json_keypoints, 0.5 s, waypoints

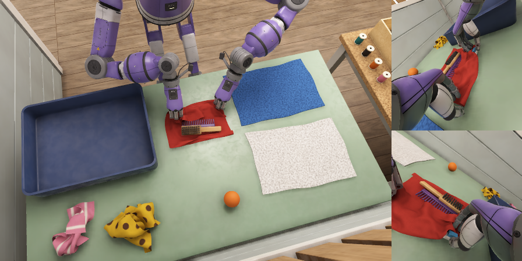R 461 -75 29, 0 0 -100, 99 -14 0, 22, tips 15 28 124, 21 65 125, 4 65 125, -12 65 122. L 455 115 15, 0 0 -100, -70 71 0, 21, tips 15 -29 125, 21 -64 126, 5 -65 125, -13 -65 122. Base. Camera 955 -135 1040, -36 10 -93, 25 97 1
{"right": {"points": [461.0, -75.7, 149.3, 440.6, -72.2, 29.3, 481.9, -78.2, 29.4], "thumb": [14.9, 28.5, 124.5], "index": [21.2, 65.2, 125.4], "middle": [3.8, 65.2, 125.2], "ring": [-12.2, 64.7, 121.9]}, "left": {"points": [454.7, 115.5, 135.5, 440.8, 129.8, 15.4, 469.4, 100.7, 15.5], "thumb": [15.1, -28.8, 124.6], "index": [20.5, -64.3, 125.6], "middle": [4.6, -65.0, 125.2], "ring": [-12.5, -64.8, 121.6]}, "base": [0.0, 0.0, 0.000]}

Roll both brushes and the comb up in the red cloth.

{"right": {"points": [454.8, -72.3, 155.2, 439.4, -69.5, 35.2, 470.6, -74.1, 35.3], "thumb": [15.4, 33.2, 123.5], "index": [21.2, 61.4, 124.9], "middle": [3.8, 63.0, 124.7], "ring": [-12.2, 59.8, 121.9]}, "left": {"points": [455.2, 116.1, 133.6, 440.5, 131.2, 13.6, 469.7, 101.7, 13.5], "thumb": [15.1, -28.3, 124.5], "index": [20.3, -65.2, 125.9], "middle": [4.3, -65.1, 125.7]}, "base": [0.2, 0.0, 0.000]}
